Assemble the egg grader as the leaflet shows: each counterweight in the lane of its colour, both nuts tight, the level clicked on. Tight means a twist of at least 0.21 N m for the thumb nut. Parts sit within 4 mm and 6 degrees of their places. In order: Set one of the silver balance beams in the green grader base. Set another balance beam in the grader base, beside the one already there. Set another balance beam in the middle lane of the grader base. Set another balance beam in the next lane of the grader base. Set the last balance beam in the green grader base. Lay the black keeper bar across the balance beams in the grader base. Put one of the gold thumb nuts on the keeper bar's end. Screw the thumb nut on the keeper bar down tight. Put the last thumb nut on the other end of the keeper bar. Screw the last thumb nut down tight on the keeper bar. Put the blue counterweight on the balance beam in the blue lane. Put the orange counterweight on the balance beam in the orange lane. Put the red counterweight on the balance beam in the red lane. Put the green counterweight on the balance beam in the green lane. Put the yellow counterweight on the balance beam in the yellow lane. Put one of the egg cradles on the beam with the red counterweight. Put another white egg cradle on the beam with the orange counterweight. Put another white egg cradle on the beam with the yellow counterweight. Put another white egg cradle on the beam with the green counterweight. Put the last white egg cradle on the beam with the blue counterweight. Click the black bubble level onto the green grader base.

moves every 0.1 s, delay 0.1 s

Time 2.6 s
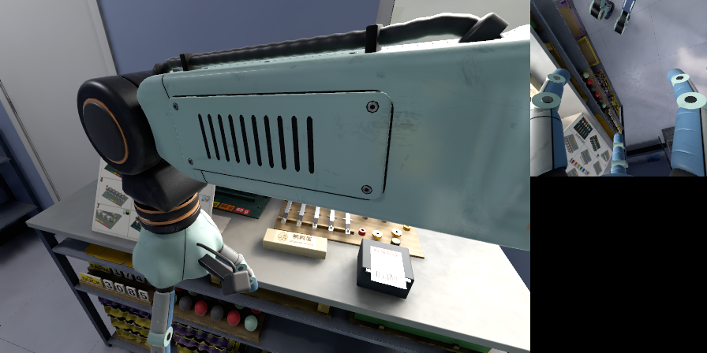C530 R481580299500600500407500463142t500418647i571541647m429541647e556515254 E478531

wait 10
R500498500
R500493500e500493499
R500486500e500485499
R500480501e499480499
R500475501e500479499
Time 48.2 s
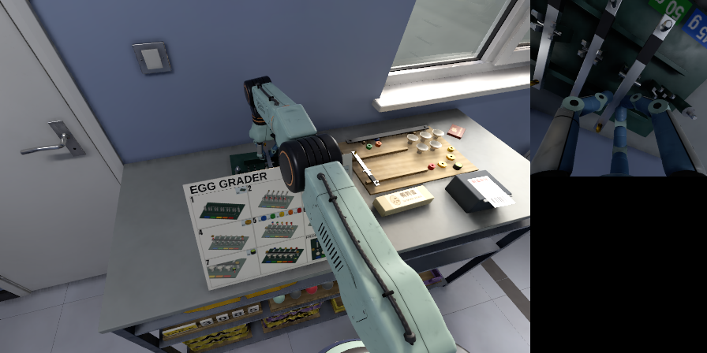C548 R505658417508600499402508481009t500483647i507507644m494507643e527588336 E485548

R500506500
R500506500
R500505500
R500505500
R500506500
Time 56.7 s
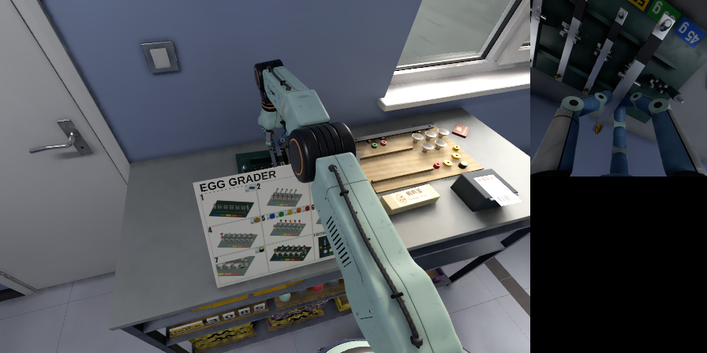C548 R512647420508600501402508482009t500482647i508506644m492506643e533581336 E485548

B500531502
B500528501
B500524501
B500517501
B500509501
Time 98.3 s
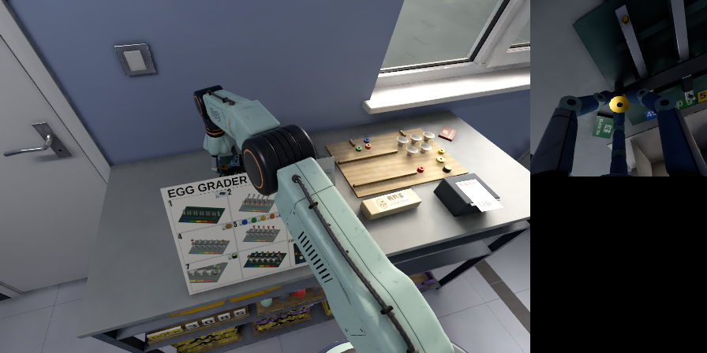C548 R468656400500600500574500432023t500481645i517511645m483510645e511577327 E485548

R502499502500447500500t500497500i503500500m499502500
R502500501500445500500t500496500i505500500m499504500
R501500500500444500500m500503499
R500500500500444500500i502501500
R500500499499445500500
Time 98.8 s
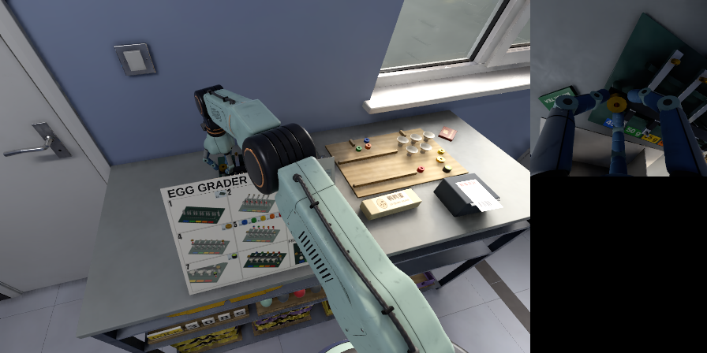C548 R469656400500600501597499525031t500477646i520513646m479512646e511576327 E485548

R500501499499444500500m501500500
R500500500499445500500
R500500500500445500500
R500500500500445501500
R500500500500444500500
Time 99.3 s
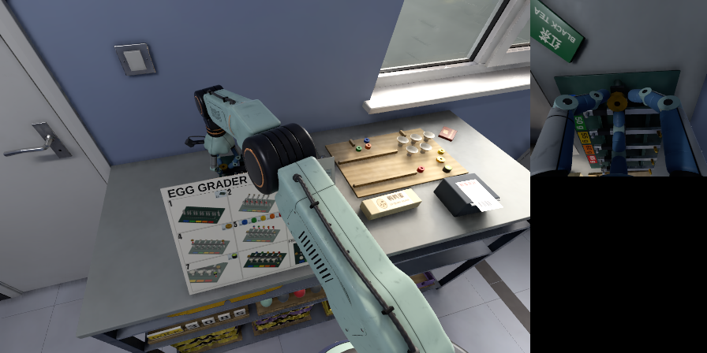C548 R468656400500600501528499596031t500477646i520513646m480512645e511576327 E485548

R500500500500444500500
R500500500499445500500
R500500500499445500500
R500500500500445500500t500499500m499501500
R500500500500444500500
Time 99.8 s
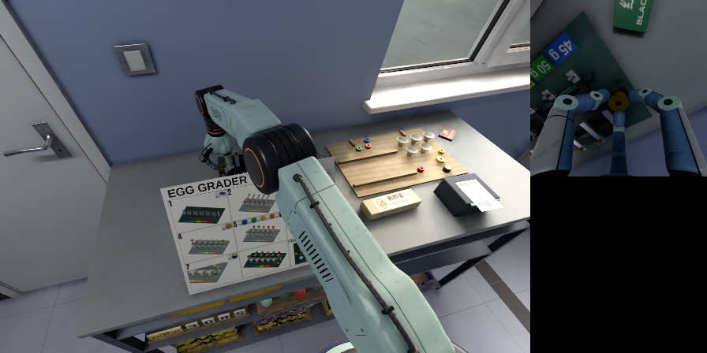C548 R468656400500600500431500573031t500477646i520513646m480512645e511576327 E485548

R500500500500445500500i501500500
R500500500500445500500t500498501i502500501m498500501
R500500500500445500500
R500500500500444500500
R500500500500445500500t500499500
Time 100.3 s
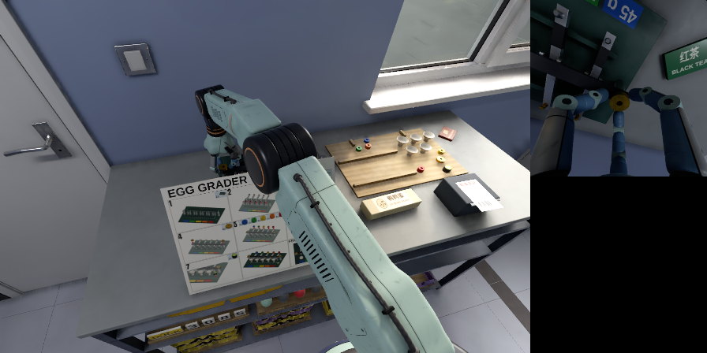C548 R468656400500600500402500478035t500475647i522513646m478513646e512576327 E485548

R500500500500445500500m499501500
R500500500500445500500
R500500500500445500500i501501500
R500500500500445500500t500505500i496498500m504498500
R499500500500445500500
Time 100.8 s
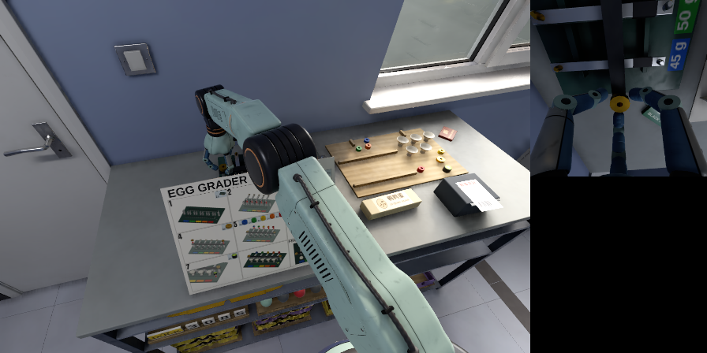C548 R468656400500600500469500405036t500474647i522513647m477513646e512576327 E485548

R499500500500449500500t500505500
R500500500500468500500t500505500i496497500m504497500
Rt500505500i498499500m500500501
Rt500505500i500499500m500501500
R500500500500500500500t500505497i492495496m508496496
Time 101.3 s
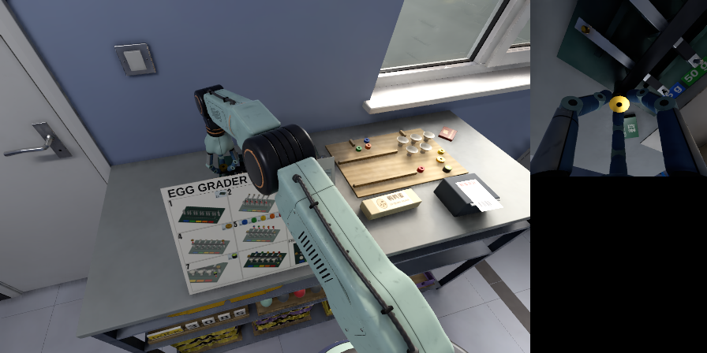C548 R468656400500600500528500404027t500481647i518512647m480511647e511577327 E485548

Rt500511494i485490491m517491491
R500500500500504500500t500515491i479487487m522488487
R500500500501523500500i480488488m521489488
R500499500501543500500i480488489m520489489
R500499500500553500500t500514493
R500499500500555500500m519489490
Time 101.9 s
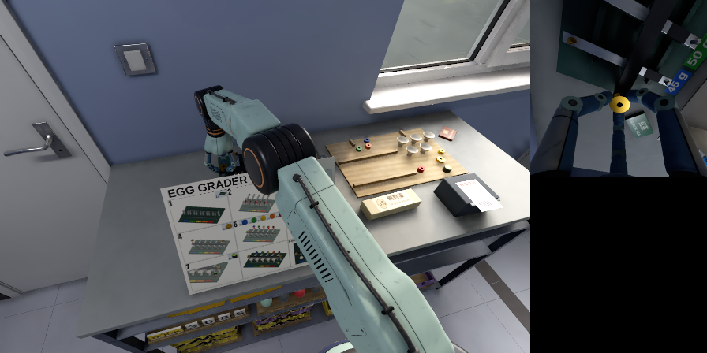C548 R468656400500600500495500400023t500482646i518510646m483510645e511576327 E485548

R500499499500555500500
R500499499500556500500
R500499499500555500500i478490488m518489490
R500499499500555500500
R500499499500555500500
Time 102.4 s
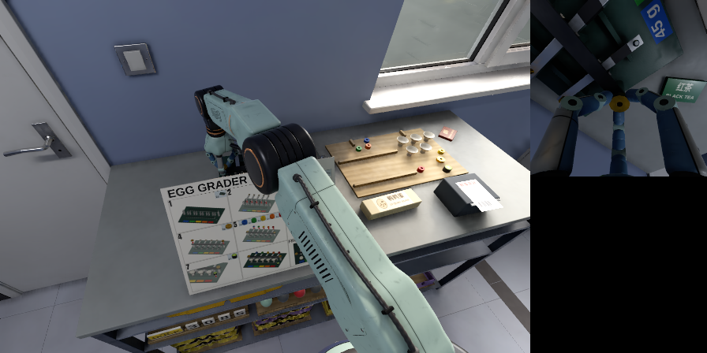C548 R468656400500600500412500453023t500482646i518509646m483510646e511576327 E485548

R500499500500555500500
R499499500500555500500
R499499500501555500500
R499500500501555500500
R499500500500556500500i478491488m518490490
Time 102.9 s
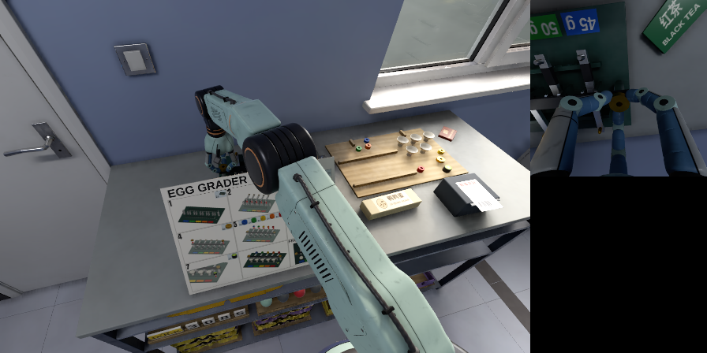C548 R468656400500600500414500551023t500482646i518509646m483509646e511576327 E485548

R499499500500556500500
R499499501500556500500
R499499501501555500500
R499500501501556500500
R499500501500555500500
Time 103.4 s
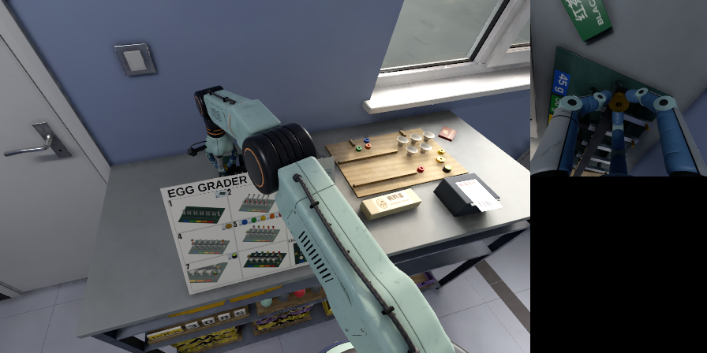C548 R468656400500600500502500600023t500481646i517509646m482509646e511576327 E485548

R500499501500555500500
R500499501501555500500
R500500501501555500500
R500500501500556500500
R500499501500556500500
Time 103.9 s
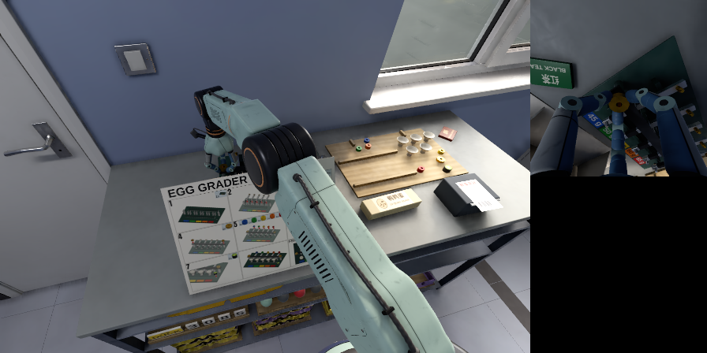C548 R468656400500600500586500550023t500482646i517510646m482509646e511576327 E485548

R500500501501556500500
R500500501501555500500
R501499501500555500500
R501500501500551500500
R501500500500533500500
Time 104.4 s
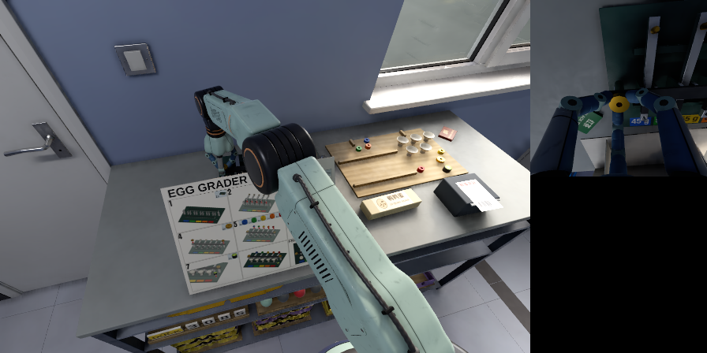C548 R468656400500600500587500451023t500482646i517510646m482509646e511576327 E485548

hold
hold
Ri480490489m520491490
R501499500500496499500t500512495i484493493m515493493
R501499500500477500500t500504498i494497498m505498498
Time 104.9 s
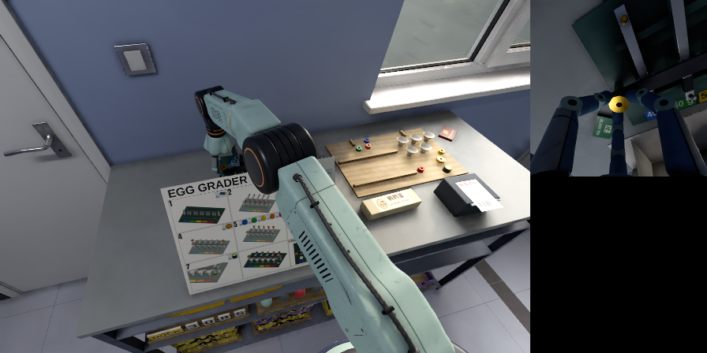C548 R468656400500600500570500428023t500482646i517510646m482509646e512576327 E485548

R500500500500457500500t500499500i501500500m499500500
R500500500500446500500t500497500i503501500m498502500
R500500500500445500500t500496500i504502500m497502500
R500500500500445500500
R500500500500445500500m499501500
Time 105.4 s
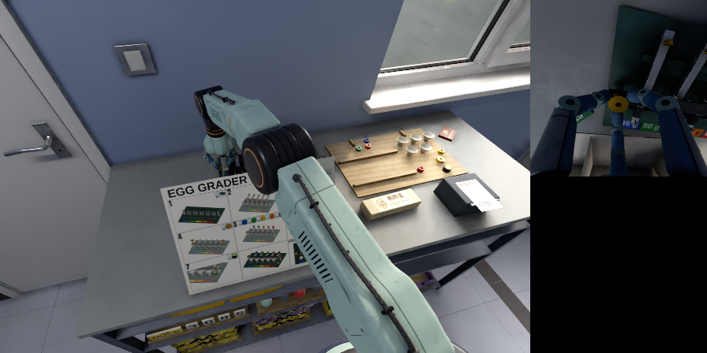C548 R468656400500600500600500494029t500478646i519512646m479510646e511576327 E485548

R500500500500445500500t500499500i501500500
R500500500499444500500t500498500i501500500m500501500
R500500500499446500500m500501500
R500500500500445500500i501500500m500501500
R500500500500446500500
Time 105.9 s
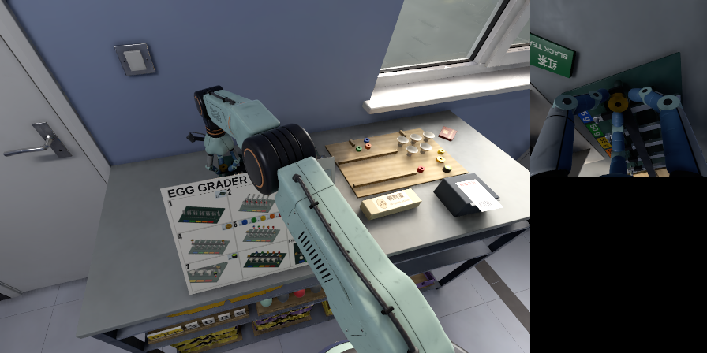C548 R468656400500600500555500583034t500475646i521513646m478512647e511576327 E485548

R500500500500445500500
R500500500499445500500
R500499500499444500500
R500500500500445500500
R500500500500446500500
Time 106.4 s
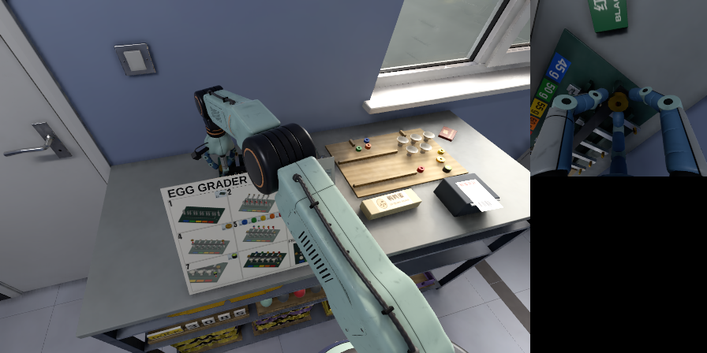C548 R468656400500600500456500590035t500475646i522513647m478512647e511576327 E485548

R500500500500445500500
R500500500500445500500
R500500500500444500500
R500500500500445500500
R500500500500446500500
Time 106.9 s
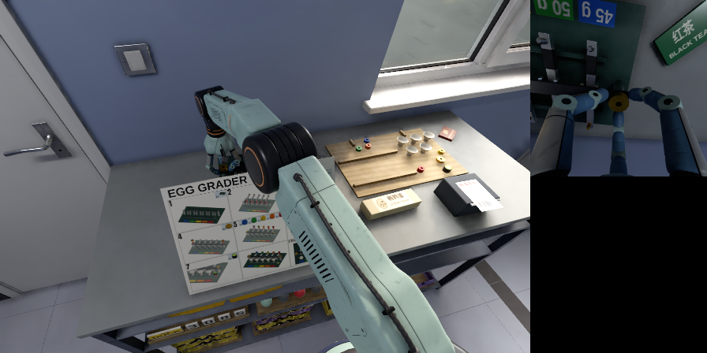C548 R468656400500600500400500509035t500475646i522513647m478512647e511575327 E485548

R500500500500446500500
R500500500500445500500
R500500500500444500500
R500500500500445500500
R500500500500446500500t500504500i496498500m505498500
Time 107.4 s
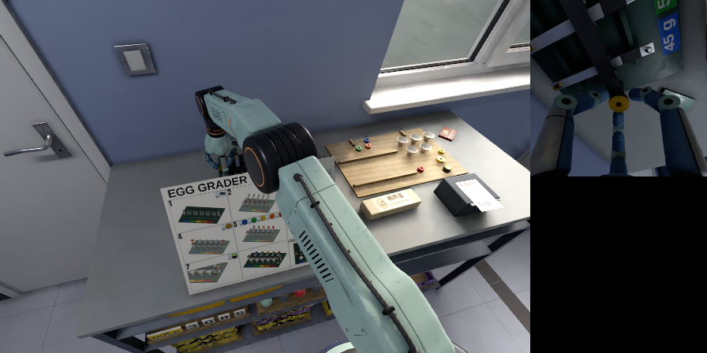C548 R468656400499600500442500419035t500475646i522513647m478512647e512575327 E485548

R500500500500445500500
R500500500500449500500t500504500i496498500m505498500
R500500500500467500500t500504500i496497500m505497500
Rt500504500i496497500m501500500
R500500500500498500500t500502500i500500499
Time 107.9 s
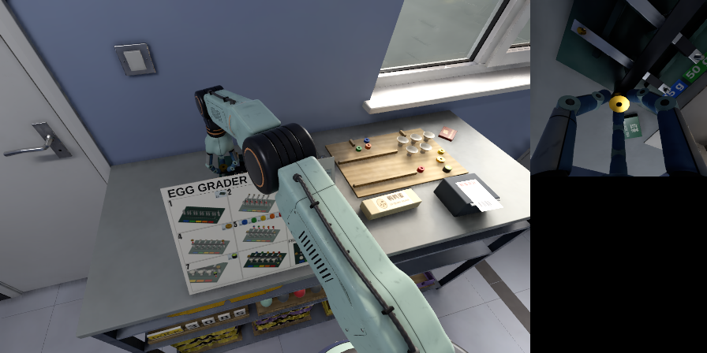C548 R468656400500600500526500403026t500479646i518511647m481510647e511576327 E485548

Rt500505498i492495496m510496496
Rt500510495i486491492m517492491
R500500500500504500500t500511495i485490492m517491491
R501500500500523500500t500510495
R501500500500544499500m515493492
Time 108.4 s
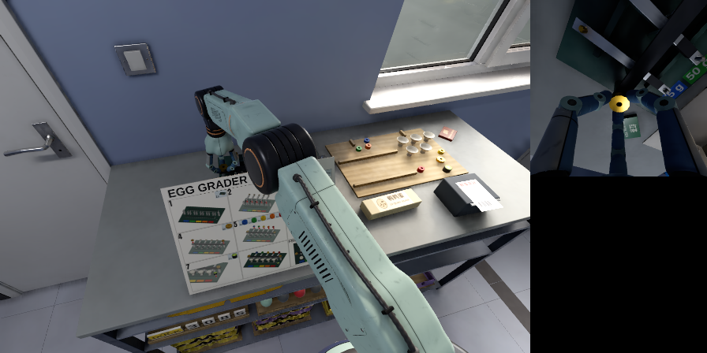C548 R468656400500600500521500402023t500481646i518510646m483509646e511576327 E485548

R501500500500553499500t500511495i484492492m516492492
R500500500500555500500t500512494i482491490m518491490
R501500500500556500500t500514493i480490489m520490489
R501500500500555500500i479489488m521490488
R500500500500554500500t500514493
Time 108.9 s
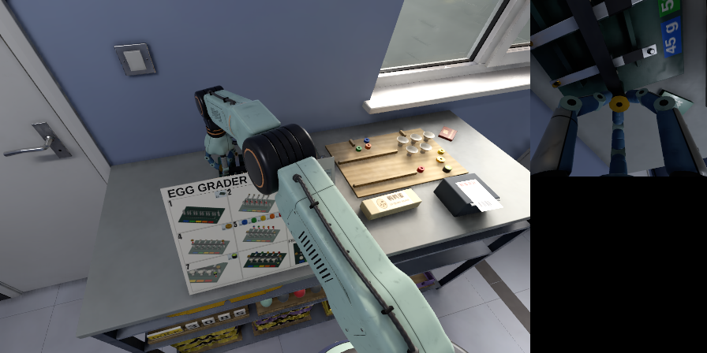C548 R468656400500600500430500429022t500481646i517510646m483509646e511576327 E485548

R500499500500556500500
R500499500500555500500
R500500500500555500500
R500500499500555500500
R499500500500556499500
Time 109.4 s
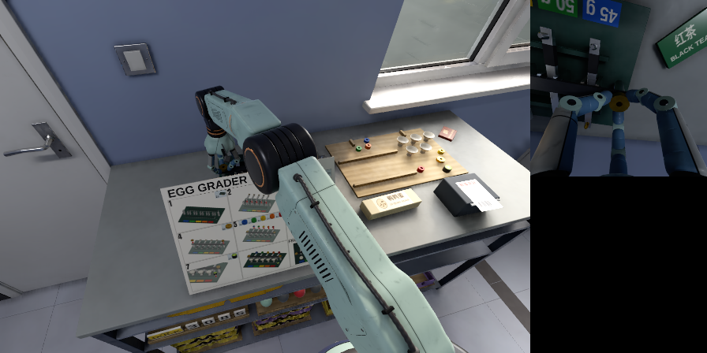C548 R468656400499600500403500524022t500481646i518510646m484509646e512576327 E485548

R499500500500555499500
R499499500501555500500
R499500500501556500500
R499500500500556500500
R499500500500555500500
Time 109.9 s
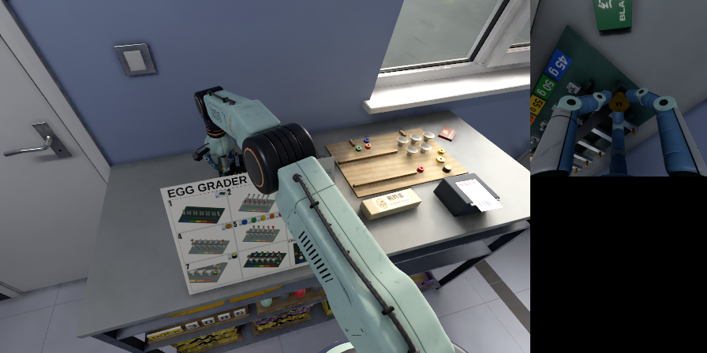C548 R468657400500600500471500596022t500481646i518509646m484508646e511576327 E485548

R499500501501555500500
R499500501501555500500
R499500501500556500500
R499500501500555500500
R499500501501555500500
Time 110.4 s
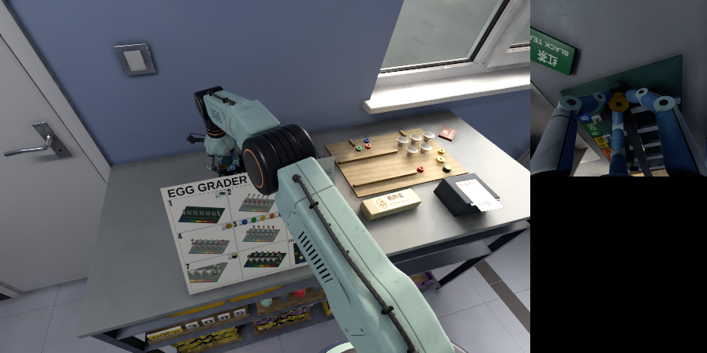C548 R468657400500600499568500574022t500481646i517509646m483508646e511576327 E485548

R499500501501556500500
R500500501501556500500
R500500502500555500500
R500500501500555500500
R500500501501555500500
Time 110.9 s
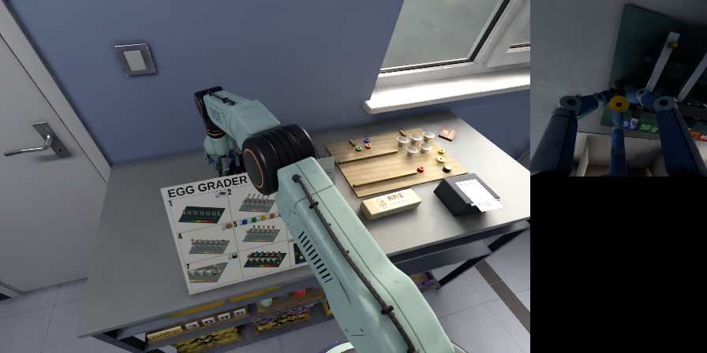C548 R468657400500600499598500479022t500481646i517510646m483508646e511576327 E485548

R500500501501551500500m521491489
R501499501500532500500
R501500501500512500500
hold
hold
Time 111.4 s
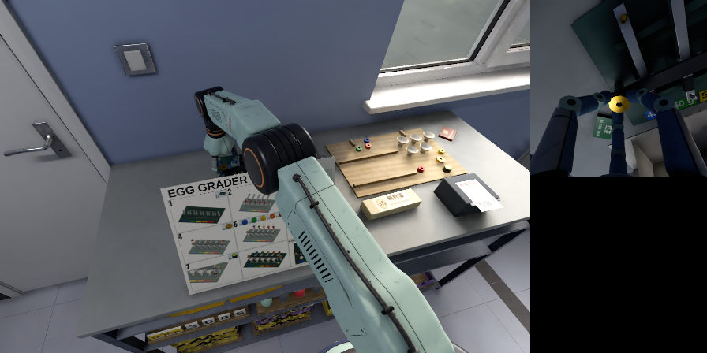C548 R468657400500600500569500428022t500481645i517510646m483508646e511576327 E485548

R501500501500477500500t500511495i484492492m516493492
R501500501500454500500t500504499i494497498m506498498
R501500501500445500500t500499500i501500500m500501500
R500500501500443500500t500497500i504501500m498502500
R500500500500443500500t500496500i505501500m498503500
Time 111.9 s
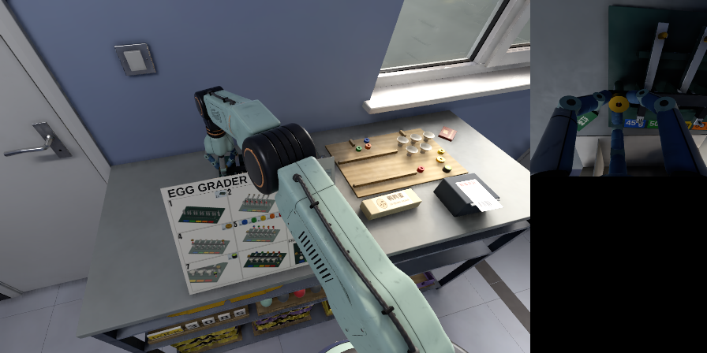C548 R468656400500600500598500482026t500480646i517511646m480508647e511576327 E485548

R501500500500443500500
R501500500500445500500t500499500i502501500m500502499
R500500500500445500500t500499500m498502499
R499500500500445500500
R500500500499445500500t500498500i501500500
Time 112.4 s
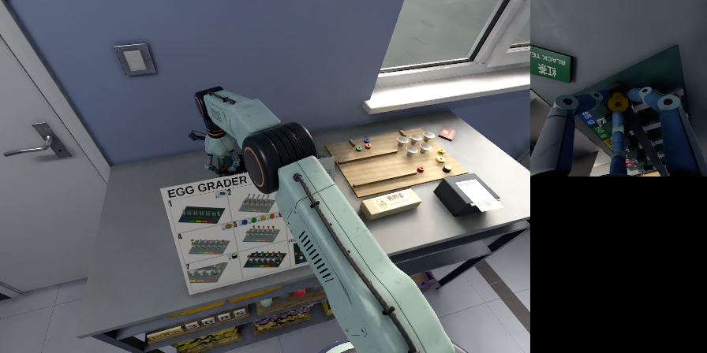C548 R468657400500600500564500577033t500476646i521513646m479512646e511575327 E485548

R500500500499445500500
R500500500500445500500
R500500500500444500500
R500500500500445500500
R500500500500445500500
